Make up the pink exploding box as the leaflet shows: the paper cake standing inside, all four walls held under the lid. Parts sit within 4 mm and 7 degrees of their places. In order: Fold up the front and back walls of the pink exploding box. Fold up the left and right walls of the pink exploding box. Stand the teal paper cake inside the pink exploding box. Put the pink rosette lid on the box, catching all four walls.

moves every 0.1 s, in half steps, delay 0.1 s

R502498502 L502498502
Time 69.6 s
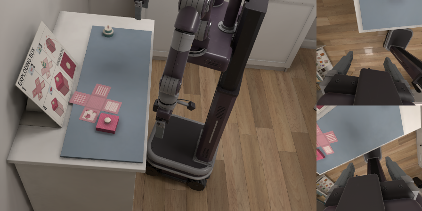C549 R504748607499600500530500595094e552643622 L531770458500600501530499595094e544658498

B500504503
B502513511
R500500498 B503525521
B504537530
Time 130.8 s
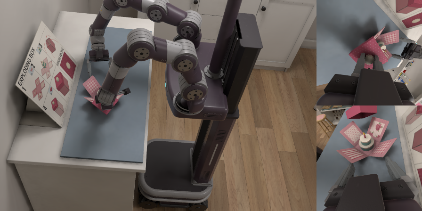C549 R458816563515561422402499480093e485722601 L469804514490582556482443580027e504694484

R505498488 L499500514
R505494486 L499494516
R505488486 L497490516496500500500
R505486484 L497486518490500499500
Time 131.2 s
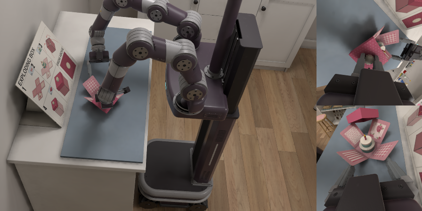C549 R459816560515561422402498480093e485721599 L469804517489583555482444581027e504693487

R507488484 L497484522486500497500
R507488482 L497486524484500497500
R505490480 L497488524484500497500
R505490480 L497488526486500497500
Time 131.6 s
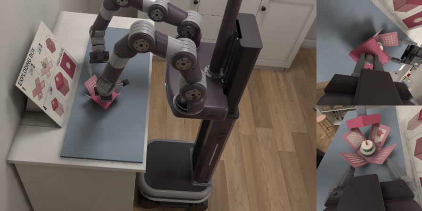C549 R460813557515561422402498480093e485718596 L467801522491588546480453586027e506689493

R507490480500500500495 L497488526486500497500
R507492482 L497490526488500499500
R505494484500500500490 L497490526490500499500
R505494486 L497492524492500500500
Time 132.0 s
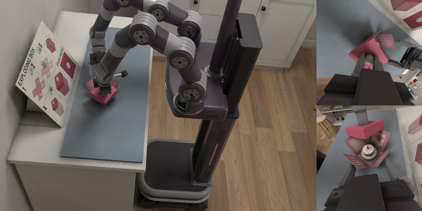C549 R460812553515561422402499480083e485716594 L466799527492593537480463591027e506687500

R505494486500500500497 L497492522492500500500
R505496488 L497494518494500500500
R505496490 L499496514496500500500
R502498492 L499496510498500500500
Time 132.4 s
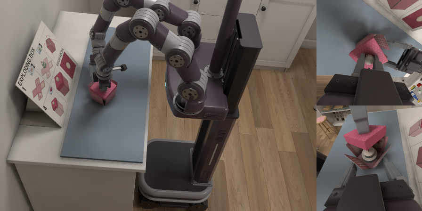C549 R461811550515561422402499480080e485715592 L465798532493595531479468592027e507686503

R502498494 L502498506498500498500
L502498504
hold
hold
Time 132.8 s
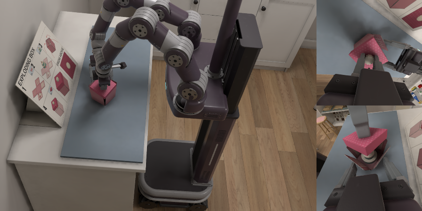C549 R461811549515561422402499480080e485715591 L465798533494595530479470593027e506686504

L502498498
hold
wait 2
R504498492500502500500 L502498500498500500500
R507498484500502500495 L500496502494502500500
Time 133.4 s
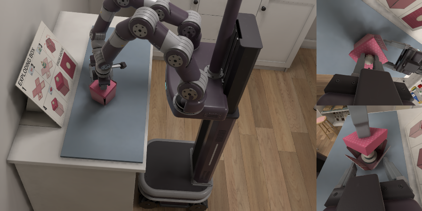C549 R461811549515561422402499480080e485715591 L465798533494595530479470593027e506686504

R507498482 L500496506
R505498482 L502498508498500500500
R505498484500500500497 L504498508498500500500
R505498486 L502498506498500500500
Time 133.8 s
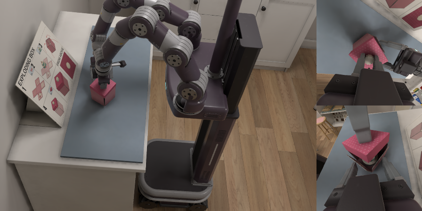C549 R462811545515561422402499481073e485715589 L465798534495596527480473594027e506686506

L502500506494500498500
L502504506488500497500
L502506506484500497500
L500506506484500497500
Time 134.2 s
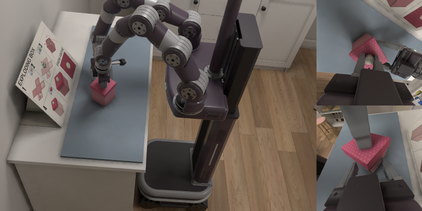C549 R462811544515561422402499481073e485714588 L465799536497598520479480596027e506687510

L500506506484500497500
L502506504484500497500
R502498500 L500504502490500499500
R502498502 L500502502494500500500
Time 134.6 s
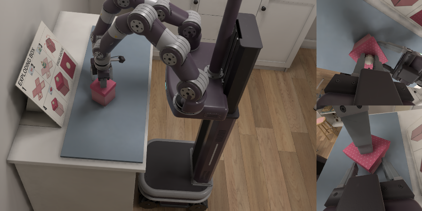C549 R462811544514561422402499481073e485714588 L465800537499600508479492597027e505689514

R500498506 L502502500496500500500
R499498510500500500517 L502504500494500500500
R499498516 L502506500492500500500
R497498524 L502508498492500500500
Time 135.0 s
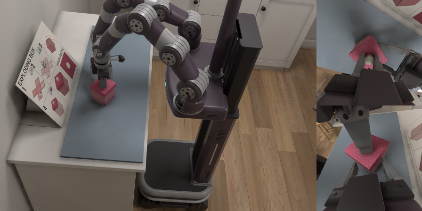C549 R462811546515561422402499481090e486715590 L465801537500600504479496598027e504690516

R494498530 L502508498
R494498530 L502508498
R497500524 L502508498
R499498514
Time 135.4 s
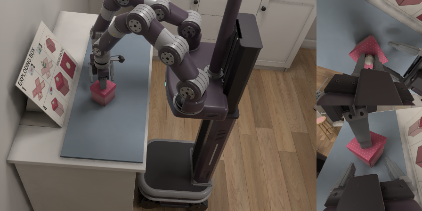C549 R460811552514561422402499481090e486716594 L465803537500600501479499598027e504692517

R502498506 L502500500
hold
hold
hold
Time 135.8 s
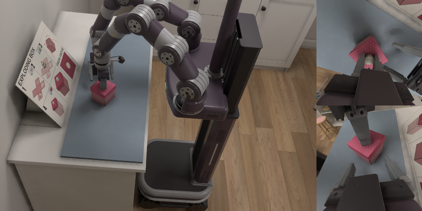C549 R460811554515561422402499481090e486716595 L465804537500600501479499598027e503692517

hold
L502498498500500500510
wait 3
R502496500 L502496498
R500492504 L502490498
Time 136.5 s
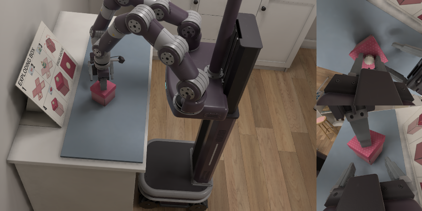C549 R460811554515561422402499481090e486716595 L465804537500600501479499598037e504692517

R499484512 L502476498
R497474522 L502458498
R494464532500500500503 L502440500500500500508
R492454540 L502428500
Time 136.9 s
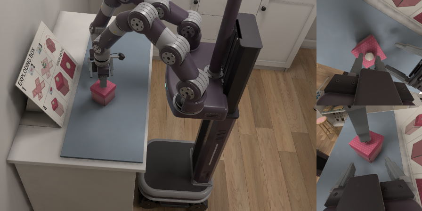C549 R459806559514561422402499481093e487712598 L465795537500600501479499598039e507687515

R494454538 L502426498500500500515
R494460534 L502434498
R497470526 L502452498
R497482514 L500470498
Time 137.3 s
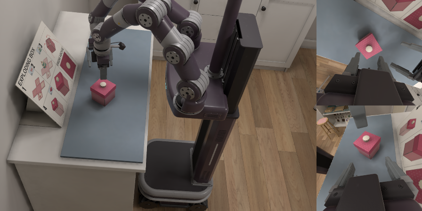C549 R458797567514561422402499481093e490708602 L465782537499600501479499598054e513681512

R498490506 L500484498
hold
L502498498500500498503
hold
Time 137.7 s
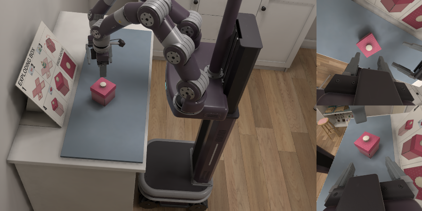C549 R457796568515561422402499481093e491707602 L464780537500600501479499598057e513680511

hold
hold
hold
hold
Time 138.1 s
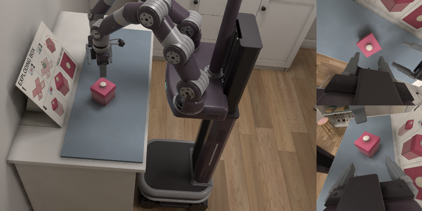C549 R457796568515561422402499481093e491707602 L464780537501600501479499598057e513680511

hold
hold
hold
hold
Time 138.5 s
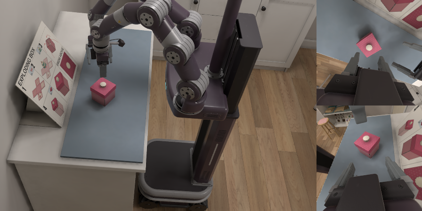C549 R457796568515561422402499481093e491707602 L464780537501600501479499598057e513680511

done
